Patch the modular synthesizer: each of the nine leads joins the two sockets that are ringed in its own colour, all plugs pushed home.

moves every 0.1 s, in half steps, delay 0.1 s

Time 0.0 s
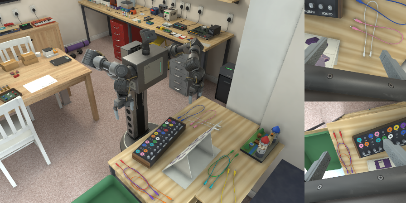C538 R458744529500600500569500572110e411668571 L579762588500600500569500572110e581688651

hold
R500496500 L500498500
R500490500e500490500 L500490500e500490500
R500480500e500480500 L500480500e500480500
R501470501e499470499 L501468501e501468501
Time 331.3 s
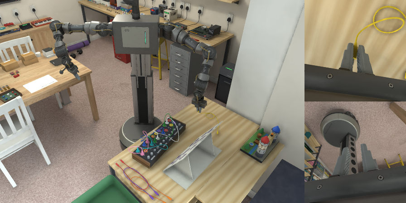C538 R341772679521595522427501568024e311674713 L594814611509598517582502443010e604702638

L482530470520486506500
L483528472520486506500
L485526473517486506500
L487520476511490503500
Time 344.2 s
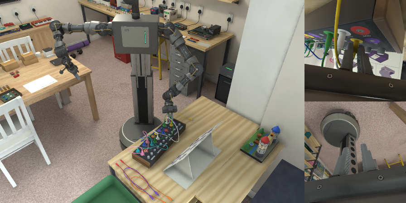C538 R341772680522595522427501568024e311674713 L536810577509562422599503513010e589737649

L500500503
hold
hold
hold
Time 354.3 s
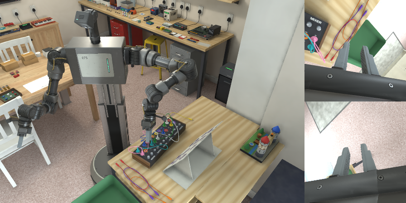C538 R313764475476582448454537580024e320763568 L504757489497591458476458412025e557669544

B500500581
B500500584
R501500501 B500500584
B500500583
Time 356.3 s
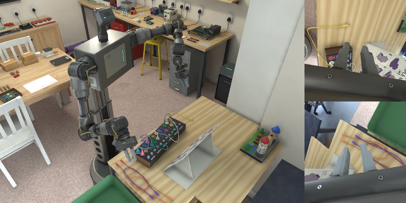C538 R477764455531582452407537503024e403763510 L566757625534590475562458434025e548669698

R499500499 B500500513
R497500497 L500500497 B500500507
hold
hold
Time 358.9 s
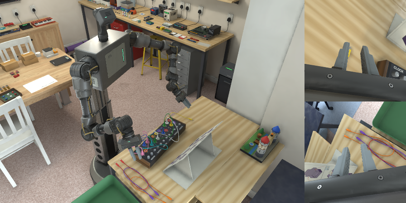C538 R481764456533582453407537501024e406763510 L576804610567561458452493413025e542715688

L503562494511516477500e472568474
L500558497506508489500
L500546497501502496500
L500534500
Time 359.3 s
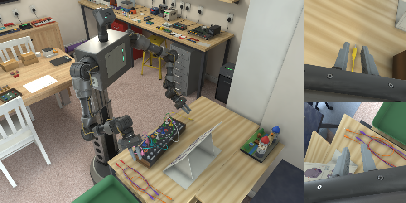C538 R481764456533582452407537501024e406763510 L576814609569558457447501415025e538726683

L500518500
hold
hold
hold
L503506494
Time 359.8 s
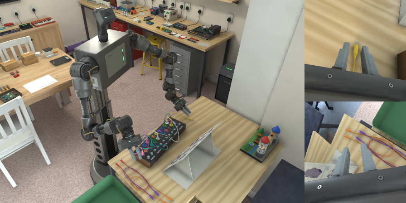C538 R481764456533582452407537501024e406763510 L576816609570557457447500415025e537727682

L507516490
L510526485
L513530482
L509530486
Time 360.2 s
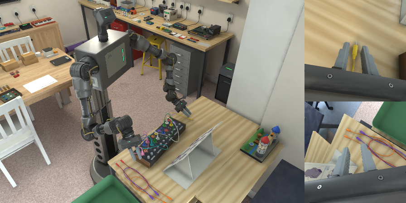C538 R481764456533582452407537501024e406763510 L578820607570557457447500415025e536731678

L504528493
L501524499
L500518500500500500475
L500510500
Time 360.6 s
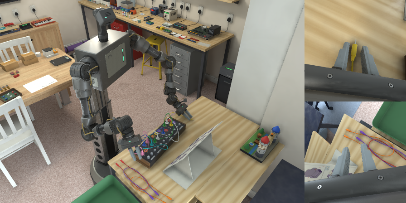C538 R481764456533582452407537501024e406763510 L579826605570557457447500415025e533734675

hold
hold
hold
hold
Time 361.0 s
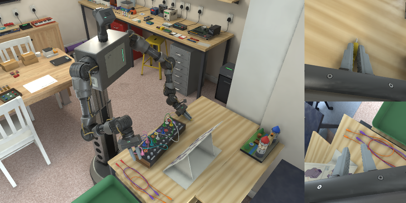C538 R481764456533582452407537501024e406763510 L579826605570557457447500415010e533735675

L500498503499496507500
L497492506497494514500
L494482506496490524500
L490472507494486531500
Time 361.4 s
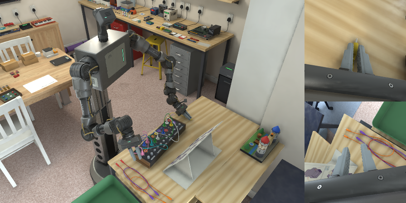C538 R481764456533582453407537501024e406763510 L578825606566563458451494413010e535731678

L484464507491482540500
L480456508491480548500
L479450510488476556500e527440536
L477446511487474561500
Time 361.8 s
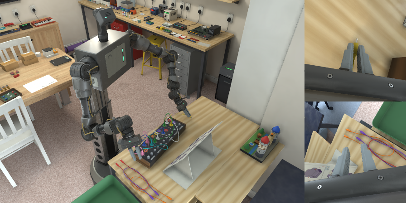C538 R481764456533582452407537501024e406763510 L575817608551577462466477409010e540721686

L477446511488474562500
L474444511490474564500
L472442508490474564500
L470444507488474562500
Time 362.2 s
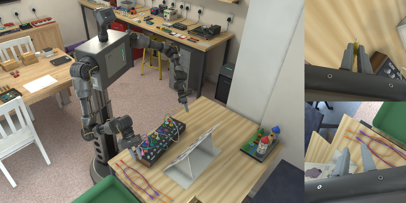C538 R481764456533582452407537501024e406763510 L570806610522589461498460408010e543711691

L469446503488472562500
L465448498488472562500
L458448494491470559500
L448446487494468557500
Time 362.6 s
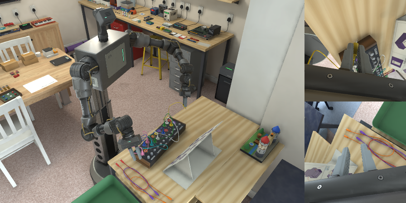C538 R481764456533582452407537501024e406763510 L563795610491589454534460415010e544707692

L424444474501460550500
L401446463510452541500e499498507
L387454454517450537500e501502496
L382460448517450537500
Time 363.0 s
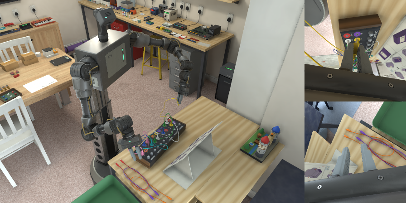C538 R481764456533582452407537501024e406763510 L546783604477584452569479431010e544706694

L380464444515450538500
L380466441515450538500
L389478436515448535500
L403492427514446531500
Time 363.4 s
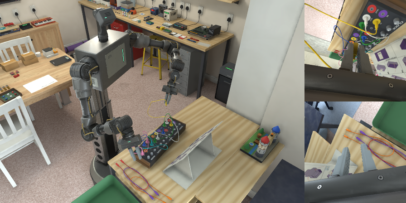C538 R481764456533582452407537501024e406763510 L521776593472583452591507460010e545712684

L426512419507442513500
L448530413500438494500e482558408
L465542408497436483500
L478550409496438482500
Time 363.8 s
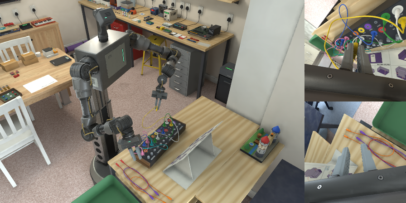C538 R481764456533582452407537501024e406763510 L507780575489584446599514501009e542724665

L486550421497446483500
L493548436497454486500
L499550453499472490500e462538453
L503556466e476524481
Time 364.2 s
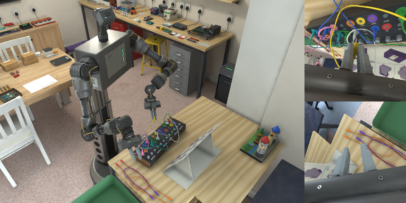C538 R481764456533582453407537501024e406763510 L504790559518582446593504536009e532735648

L510558476e487514498
L513558482500498500500e492510500
L513546487
L509532492
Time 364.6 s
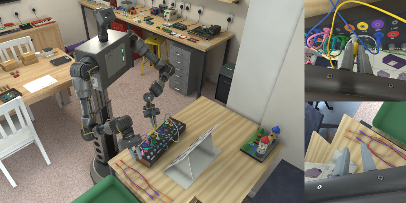C538 R481764456533582452407537501024e406763510 L506802554520582447592503539009e530738647

L504518496
hold
hold
hold
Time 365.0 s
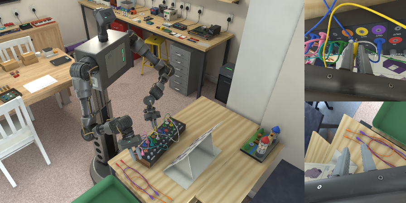C538 R481764456533582452407537501024e406763510 L506804553520582447592503539009e529738647

hold
hold
hold
L503498506
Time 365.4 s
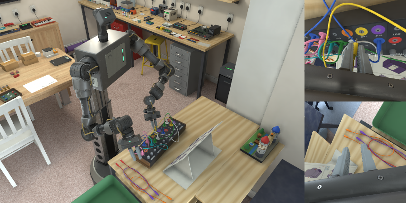C538 R481764456533582453407537501024e406763510 L506804553520582447592503539009e530738647

L503498511499502499500
L503500511
L503502511499500499500
L501508507
